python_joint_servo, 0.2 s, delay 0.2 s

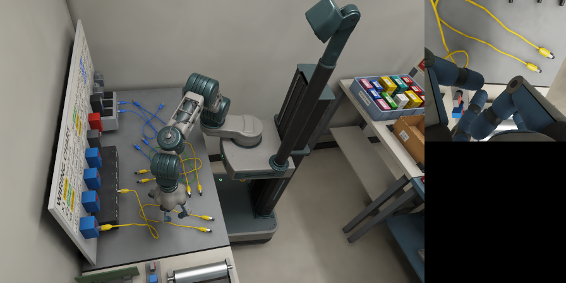R joints 9 -69 29 82 -14 66 -74, 410 381 963, -7 8 -99, -83 55 10, 43, tips 0 -31 128, -24 0 98, 0 31 157, -30 0 158. Torso joints 570. Base. Camera 414 835 1916, -15 -62 -77, -99 12 10
arm.servo_j([0.162, -1.207, 0.512, 1.430, -0.244, 1.156, -1.288])
arm.gripper.move(0.043)
arm.move_thumb(0.000, -0.031, 0.128)
arm.move_index(-0.024, 0.000, 0.098)
arm.move_middle(0.000, 0.031, 0.157)
arm.move_ring(-0.030, 0.000, 0.158)
torso.move(0.570)
base.move(0.000, 0.000, 0.000)

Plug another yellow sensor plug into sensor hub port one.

arm.servo_j([0.271, -1.237, 0.589, 1.511, -0.580, 1.041, -1.723])
arm.move_index(-0.023, 0.000, 0.098)
arm.move_ring(-0.031, 0.000, 0.157)
